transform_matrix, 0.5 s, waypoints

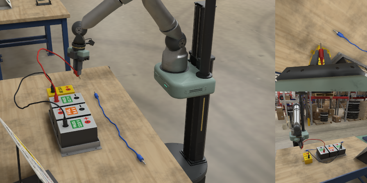R 595 16 975, 13 9 -99, -56 83 0, 16. Base. Camera 939 1844 1824, -31 -83 -46, -94 34 0
matrix: -0.815 -0.563 0.135 0.595 -0.556 0.826 0.092 0.016 -0.163 0.001 -0.987 0.975; gripper: 0.016
base: 0.000 0.000 0.000

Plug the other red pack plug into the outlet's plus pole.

matrix: -0.676 -0.505 0.536 0.650 -0.396 0.863 0.314 0.060 -0.621 0.000 -0.784 0.978; gripper: 0.000
